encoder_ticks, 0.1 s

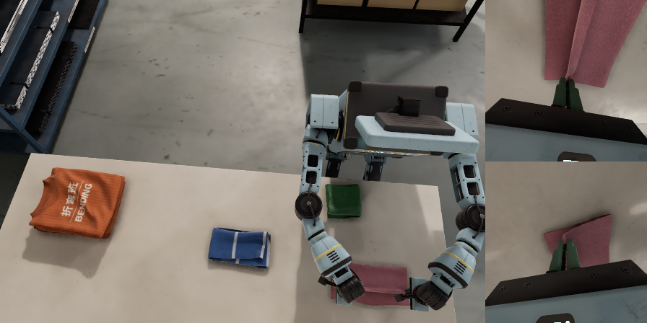R joints 108 10 -86 45 -91 95 -55, 624 -133 869, -18 0 -98, -98 0 18, 5. L joints 111 12 -93 49 95 -91 -54, 619 132 867, -17 -1 -98, -99 0 17, 4. Torso joints 409. Base. Camera 896 -434 2418, -45 -7 -89, -10 99 -3
3281,2165,1069,2561,1007,3128,1421,5,3312,2187,985,2604,3133,1014,1438,4,409,0,0,2048

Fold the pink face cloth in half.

3273,2084,1061,2386,1000,3121,1329,6,3292,2129,985,2476,3127,1014,1367,0,409,0,0,2048
